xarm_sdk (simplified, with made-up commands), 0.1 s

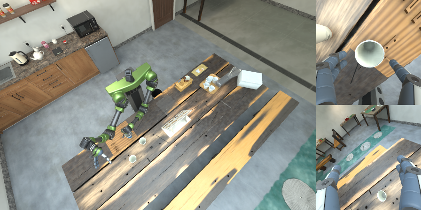R 578 -657 674, 84 -20 -51, -42 -83 -37, 126, tips 0 -75 146, 12 74 147, -12 74 147. L 286 -394 181, 0 0 -100, -79 -62 0, 100, tips 0 59 146, 12 -58 147, -12 -58 147. Base. Camera 958 -282 1850, -39 24 -89, 62 78 -6
right.set_servo_cartesian([578.0, -657.4, 674.3, -144.1, -50.8, -56.3])
right.set_gripper_position(850)
right.move_thumb(0.0, -74.9, 145.6)
right.move_index(11.5, 73.7, 146.7)
right.move_middle(-11.5, 73.7, 146.7)
left.set_servo_cartesian([286.0, -394.1, 181.2, 180.0, -0.1, -51.8])
left.set_gripper_position(672)
left.move_thumb(0.0, 59.0, 145.7)
left.move_index(11.5, -57.9, 146.9)
left.move_middle(-11.5, -57.7, 146.8)
base.move(0.0, 0.0, 0.0)

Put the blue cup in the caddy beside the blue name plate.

right.set_servo_cartesian([578.0, -657.4, 674.3, -144.2, -50.9, -56.2])
right.move_thumb(0.0, -74.8, 145.6)
right.move_index(11.5, 73.6, 146.8)
right.move_middle(-11.5, 73.6, 146.8)
left.set_servo_cartesian([282.7, -394.5, 163.3, 180.0, -0.1, -51.8])
left.set_gripper_position(675)
left.move_thumb(0.0, 59.5, 145.7)
left.move_index(11.5, -58.3, 146.9)
left.move_middle(-11.5, -58.0, 146.7)
